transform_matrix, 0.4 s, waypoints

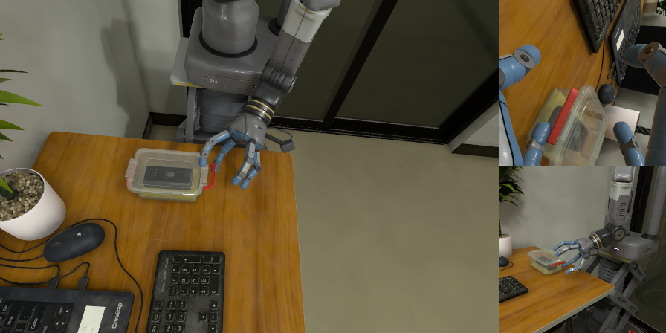R 377 20 79, 78 -41 -47, -8 -82 57, 89, tips 0 -52 123, 51 0 123, 0 51 123, -52 0 123. Camera 688 14 582, -55 9 -83, -2 99 12
matrix: 0.619 -0.080 0.781 0.377 0.409 -0.817 -0.407 0.020 0.671 0.572 -0.473 0.079; gripper: 0.089; thumb: 0.000 -0.052 0.123; index: 0.051 0.000 0.123; middle: 0.000 0.051 0.123; ring: -0.052 0.000 0.123

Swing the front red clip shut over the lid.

matrix: 0.640 -0.123 0.758 0.377 0.376 -0.810 -0.449 0.014 0.670 0.573 -0.473 0.093; index: 0.052 0.000 0.123; middle: 0.000 0.052 0.123; ring: -0.052 0.000 0.124
